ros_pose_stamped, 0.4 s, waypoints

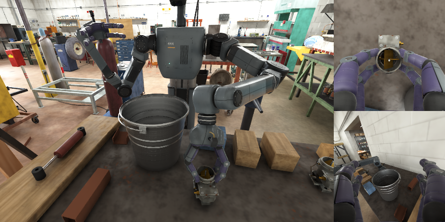R 403 -302 513, 71 70 -7, 69 -71 -13, 151, tips 22 -87 176, 22 87 176, -22 87 176, -22 -87 176. L 739 201 98, 36 6 -93, 23 -97 2, 44, tips 23 30 175, 22 -33 175, -22 -30 175, -22 34 176. Camera 1146 169 558, -85 -21 -48, -23 97 -1
right_pose: {position: {x: 0.4028, y: -0.3024, z: 0.5133}, orientation: {x: -0.694, y: -0.232, z: -0.612, w: 0.300}}
right_gripper: {position: 0.1513}
right_thumb: {thumb_x: 0.0221, thumb_y: -0.0874, thumb_z: 0.1760}
right_index: {index_x: 0.0221, index_y: 0.0872, index_z: 0.1761}
right_middle: {middle_x: -0.0221, middle_y: 0.0872, middle_z: 0.1761}
right_ring: {ring_x: -0.0221, ring_y: -0.0872, ring_z: 0.1761}
left_pose: {position: {x: 0.7391, y: 0.2006, z: 0.0980}, orientation: {x: -0.976, y: -0.114, z: -0.187, w: 0.009}}
left_gripper: {position: 0.0439}
left_thumb: {thumb_x: 0.0228, thumb_y: 0.0301, thumb_z: 0.1752}
left_index: {index_x: 0.0221, index_y: -0.0329, index_z: 0.1753}
left_middle: {middle_x: -0.0221, middle_y: -0.0302, middle_z: 0.1751}
left_ring: {ring_x: -0.0221, ring_y: 0.0340, ring_z: 0.1765}

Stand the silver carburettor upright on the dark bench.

right_pose: {position: {x: 0.4012, y: -0.3032, z: 0.5137}, orientation: {x: -0.694, y: -0.232, z: -0.612, w: 0.301}}
left_pose: {position: {x: 0.7372, y: 0.2003, z: 0.0931}, orientation: {x: -0.975, y: -0.113, z: -0.190, w: 0.009}}
left_gripper: {position: 0.0237}
left_thumb: {thumb_x: 0.0223, thumb_y: -0.0012, thumb_z: 0.1620}
left_index: {index_x: 0.0231, index_y: 0.0131, index_z: 0.1543}
left_middle: {middle_x: -0.0211, middle_y: 0.0129, middle_z: 0.1551}
left_ring: {ring_x: -0.0211, ring_y: -0.0160, ring_z: 0.1505}
